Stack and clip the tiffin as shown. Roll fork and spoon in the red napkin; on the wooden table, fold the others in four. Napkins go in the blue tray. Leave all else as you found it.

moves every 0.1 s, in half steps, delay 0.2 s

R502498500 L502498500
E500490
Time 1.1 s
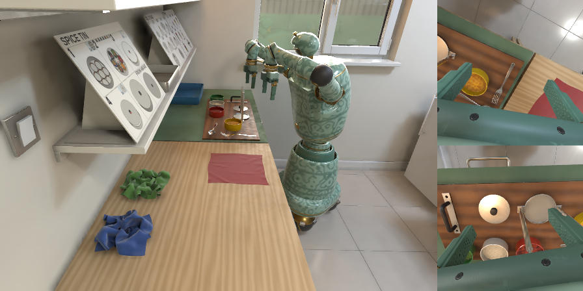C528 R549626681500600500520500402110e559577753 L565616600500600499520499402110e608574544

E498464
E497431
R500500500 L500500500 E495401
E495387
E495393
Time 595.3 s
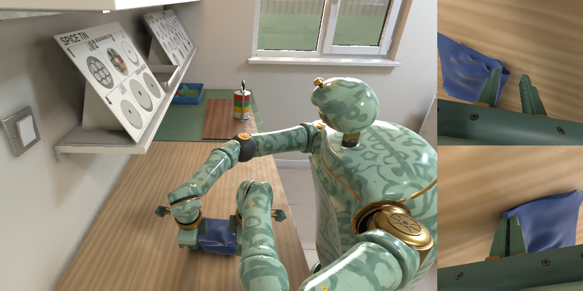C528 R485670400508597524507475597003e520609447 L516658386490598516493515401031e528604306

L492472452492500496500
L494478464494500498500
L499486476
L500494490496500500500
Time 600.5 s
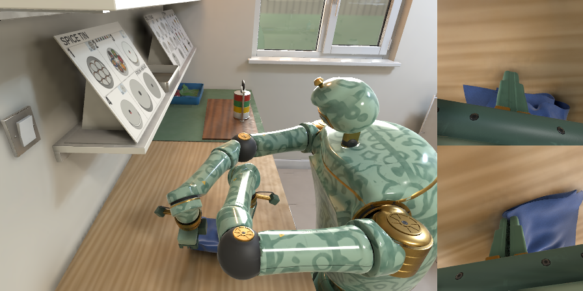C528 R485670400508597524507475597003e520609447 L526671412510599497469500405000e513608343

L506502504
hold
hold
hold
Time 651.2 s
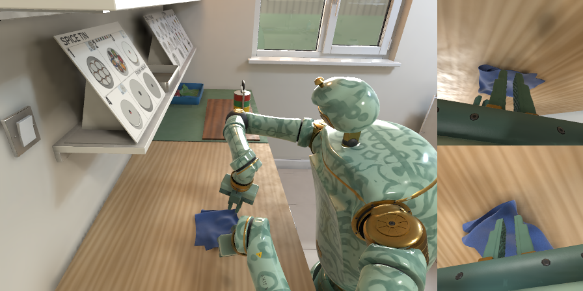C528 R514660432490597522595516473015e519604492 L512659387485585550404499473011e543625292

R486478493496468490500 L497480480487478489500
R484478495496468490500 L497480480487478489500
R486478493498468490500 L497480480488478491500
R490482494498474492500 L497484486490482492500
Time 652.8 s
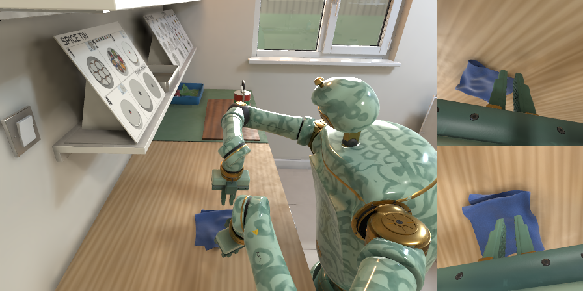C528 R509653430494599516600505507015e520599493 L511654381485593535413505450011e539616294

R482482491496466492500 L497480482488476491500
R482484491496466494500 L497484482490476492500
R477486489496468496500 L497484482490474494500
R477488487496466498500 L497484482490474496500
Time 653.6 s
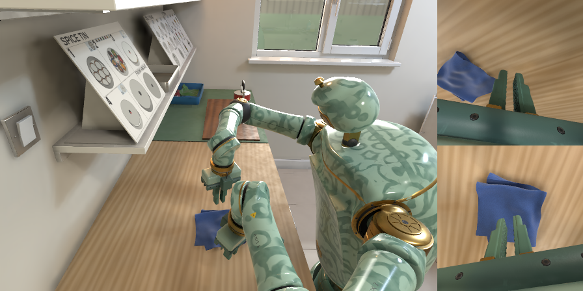C528 R501648426496600509585499552008e520594491 L509647374484597516437503423011e536605296

R477490487496466498500 L499484484490474496500
R475490485496466500500 L499484484490474496500
R475490485496466500500 L499486486492476496500
R477492487498468498503 L500490490494482496500
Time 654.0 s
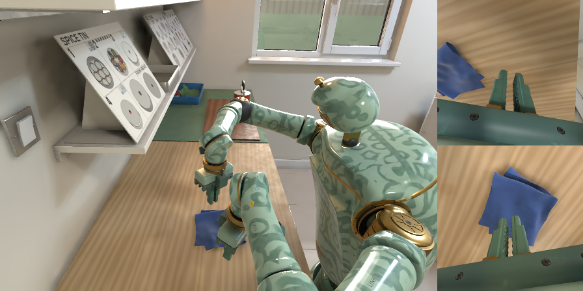C528 R495646422496600505570499571007e520593489 L509644370485599506453498412011e536598298

R477494489498468498503 L500492492494488498500
R477498489498468498496 L500494496496492500500
R475500489498468498500 L500496498
R477500489498468498500
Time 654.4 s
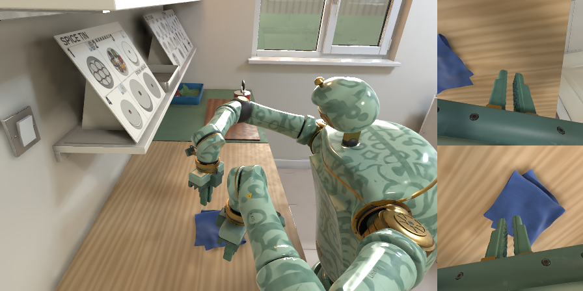C528 R491645420497600503554499584010e519592485 L508643368486599501462495408011e535595299

R477500489498468498500
R478500491498468498495
R477502489500468498500
R477502489500468500500
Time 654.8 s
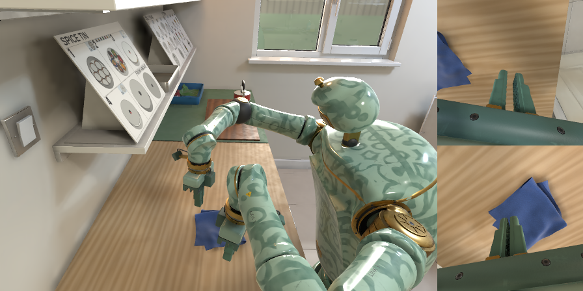C528 R486646418498600501532500595000e519592482 L508642368486599500463495407011e535595299

R479500489498470500500
R482500493498476498500
R488500497500484498500
R492500496500490500500
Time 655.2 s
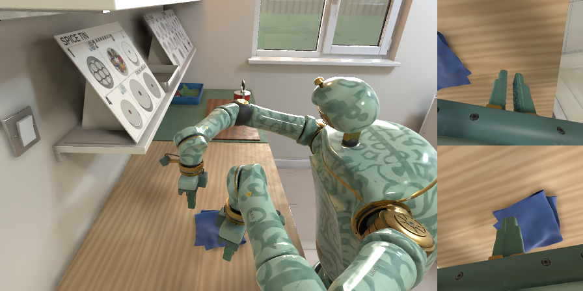C528 R480646415500600500508500600000e518592477 L508642368486599500463495407011e535595299

hold
R500498500500498500500
hold
hold
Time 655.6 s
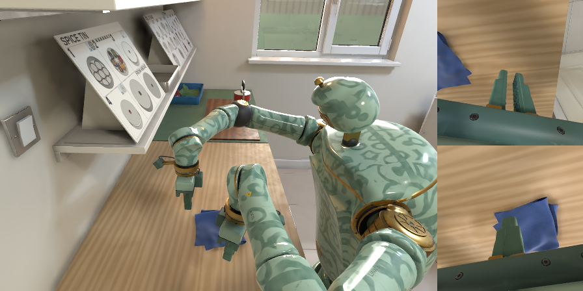C528 R479646415500600500504500600000e518592476 L508642368486599501463495407011e535595299

R506504498500500500510
R512510495500500500511
R520520493
R528528491500500502523
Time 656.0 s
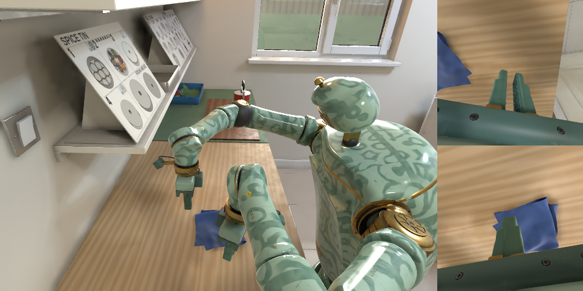C528 R480647415501600500503500600000e518592476 L508642368486599501463495407011e535595299

R534536488
R538540488500500500522
R538544488
R536544488500500500504
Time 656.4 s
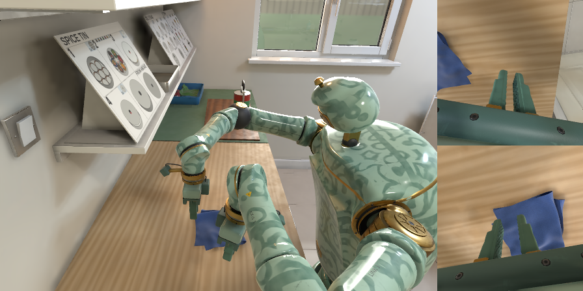C528 R486654413500600500503500600032e518596478 L508642368486599501463495407011e535595299

R528544489
R524544491
R516538493
R512532497
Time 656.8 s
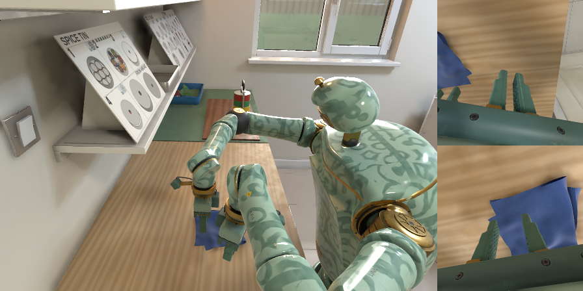C528 R493664410500600500503500600035e517602478 L508642368486599501463495407011e535595299

R506522498
R504514500
R502506500
hold
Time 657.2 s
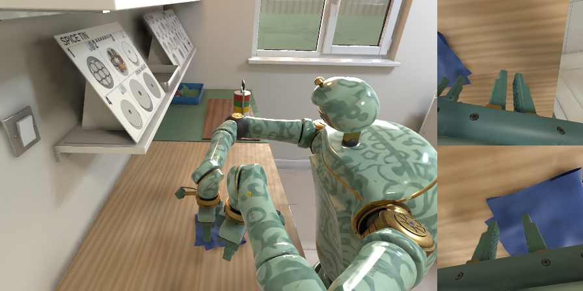C528 R494670410500600500503500600035e516605478 L508642368486599501463495407011e535595299

hold
R502500500
R502508500
R502514500
R500512500
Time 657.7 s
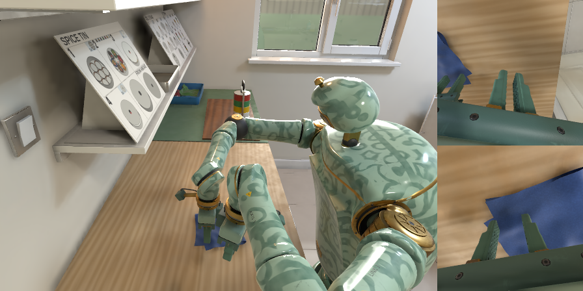C528 R495671410500600500503500600035e516606478 L508642368486599501463495407011e535595299

R500502500
hold
hold
hold
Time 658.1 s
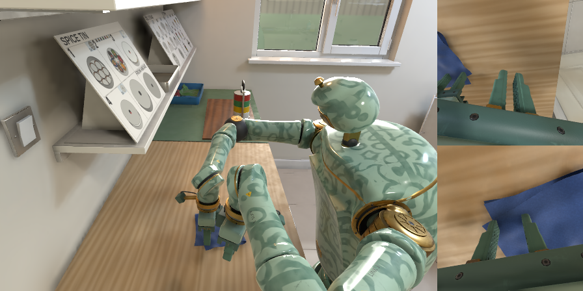C528 R495672410500600500503500600035e516607478 L508642368486599501463495407011e535595299

R502500500
R502502500
hold
R498500502500502500500
R496500502500504500500
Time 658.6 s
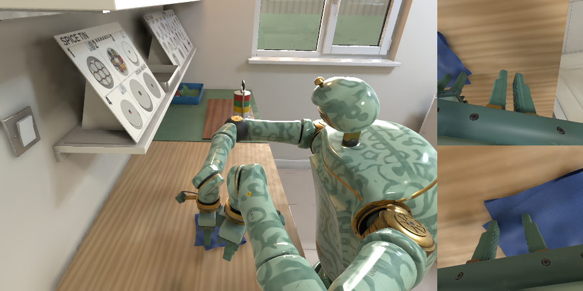C528 R495673410500600500503500600035e516607478 L508642368486599501463495407011e535595299

R496502504500506500500
R496502504500506500500
R494500506500508500500
R494502506500508500500
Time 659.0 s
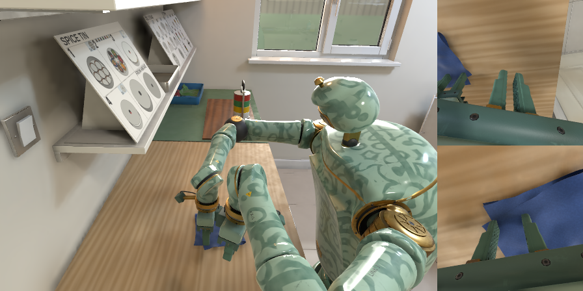C528 R493673410500600500507500600035e516608478 L508642368486599501463495407011e535595299

R494500506500506500500
R494500504500504500500
R496500504500504500500
hold
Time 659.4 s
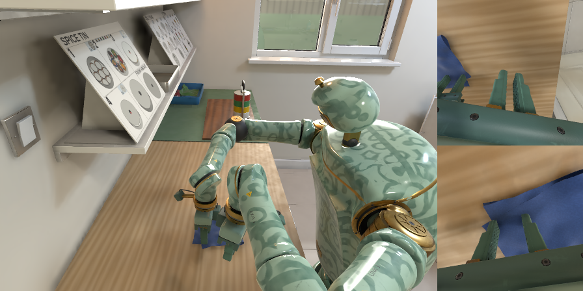C528 R492673411500600500511500599035e516608479 L508642368486599501463495407011e535595299

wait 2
R500496500
R500490500
R500484500500498502500
R502478500500494502500
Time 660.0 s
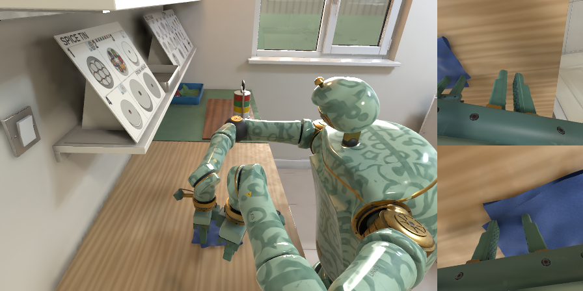C528 R492673412500600500512500599035e516607479 L508642368486599501463495407011e535595299

R502476500500488500500
R500478498500482500500
R498484498500476500500
R498490498500470500500
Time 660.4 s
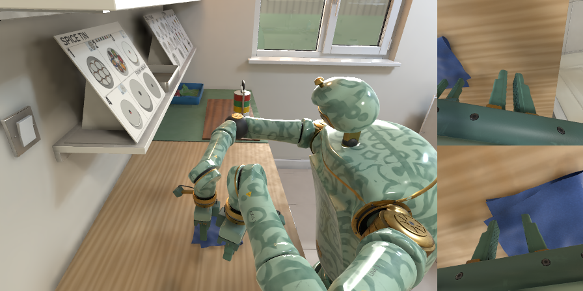C528 R492668411500600500506500600035e517604479 L508642368486599501463495407011e535595299

R498494500500468500500
R498494500500466500500
R498494498500466500500
R498494498500466500500
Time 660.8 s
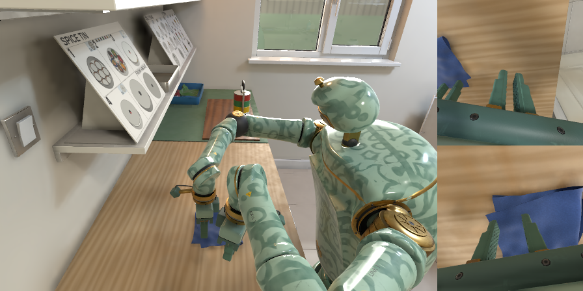C528 R491667411500600500484500599035e517602479 L508642368486599501463495407011e535595299

R498494498500466500500
R496494498500466500503
R496494498500466500500
R498494498500466500500
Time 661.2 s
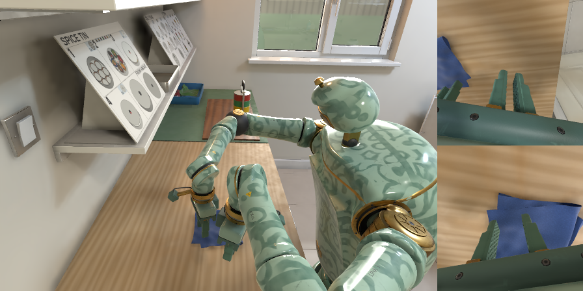C528 R490666411500600500460500592035e517601478 L508642368486599501463495407011e535595299

R498496500500466500500
R498498500500466500500
R498500498500464500500
R498502498500464502500
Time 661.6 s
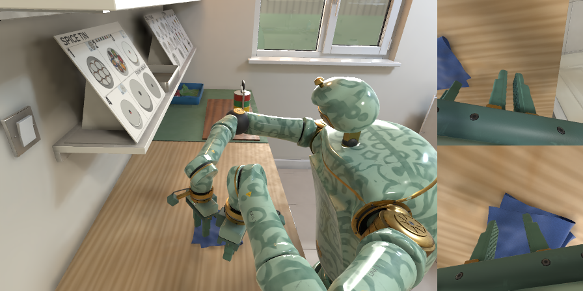C528 R490665411500600500438500579038e517599477 L508642368486599501463495407011e535595299

R498502498500466502500
R498502500500466500500
R498502500500466500500
R498502498500468500500
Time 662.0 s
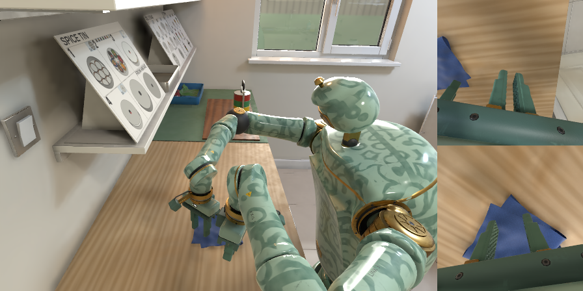C528 R489665410500600500420500560038e517599476 L508642368486599501463495407011e535595299

R498502498500468500500
R498502498500466500500
R498506500500468500500
R498508500500474500500
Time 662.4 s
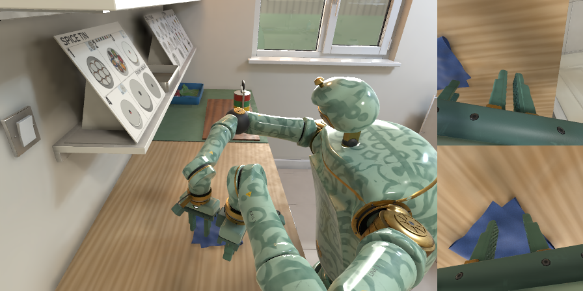C528 R488666410500600500406500535038e517598475 L508642368486599501463495407011e535595299

R500512500500482500500
R500512500500488500500
R500510500
R500508500
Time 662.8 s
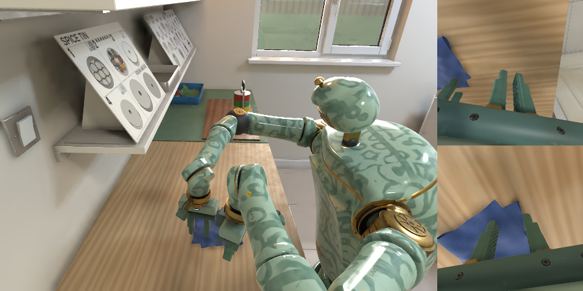C528 R488668410500600500402500522038e517600475 L508642368486599501463495407011e535595299

hold
hold
hold
R504502498
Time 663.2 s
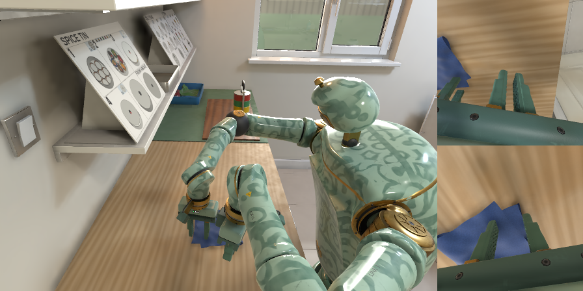C528 R488670410500600500402500520038e517600475 L508642368486599501463495407011e535595299

R510508496
R510510496
R506510500
R502508500
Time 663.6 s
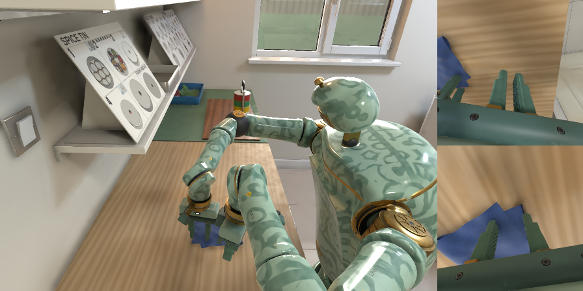C528 R489671409500600500402500520038e517601475 L508642368486599501463495407011e535595299

R502506500
R502504500500500502497
hold
R500502500
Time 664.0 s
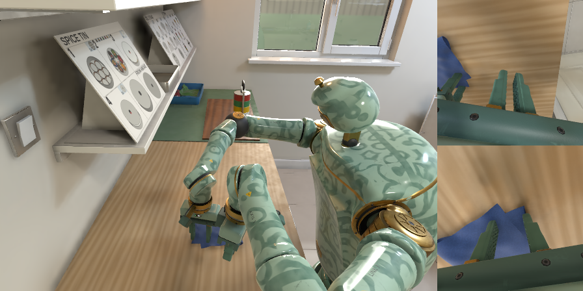C528 R489673409499600500402500520036e517602475 L508642368486599501463495407011e535595299

R500502500
R500500502500500500497
R498502502500500500496
R496502502500500500497
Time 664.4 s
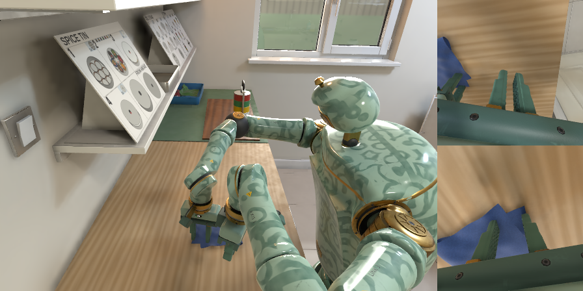C528 R489673409500600500402500521032e517602475 L508642368486599501463495407011e535595299

R496500500
R496502500500500500497
R496502502
R496502502500500500495
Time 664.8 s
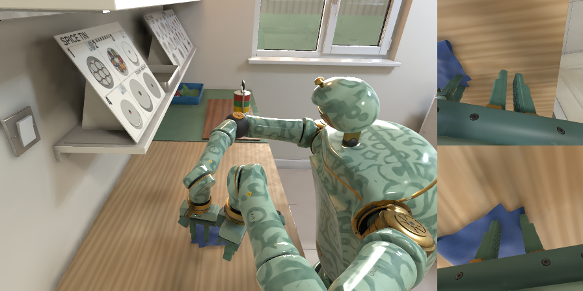C528 R488673409500600500402500521027e517602474 L508642368486599501463495407011e535595299

R494502502
R494500500500500502496
R496502500
R496502500
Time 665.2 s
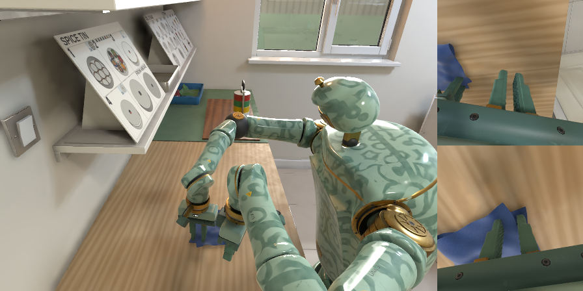C528 R487673410500600500402500521018e517602474 L508642368486599501463495407011e535595299

hold
hold
hold
R500496500
R500492500
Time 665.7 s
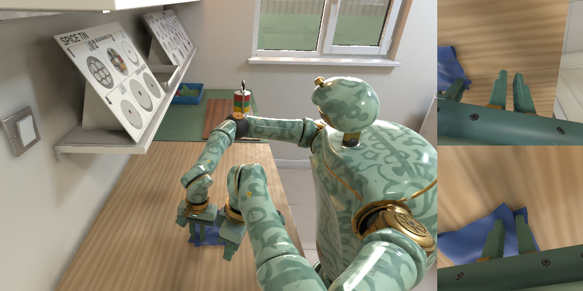C528 R487673410500600500402500521018e517602474 L508642368486599501463495407011e535595299

R502484500500500500500
R502476502
R500470504500504500500
R500468506500508500504
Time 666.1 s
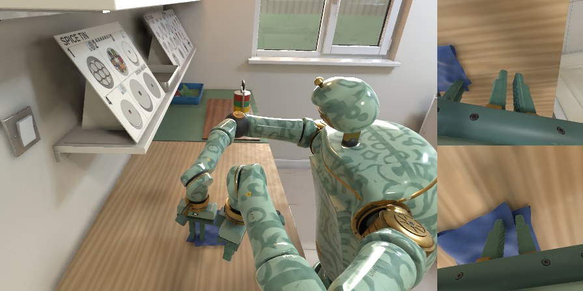C528 R487670410500600500402500521018e517600474 L508642368486599501463495407011e535595299

R500466510500516500500
R499468516500522500500
R499472520500528498500
R497472524500532498505
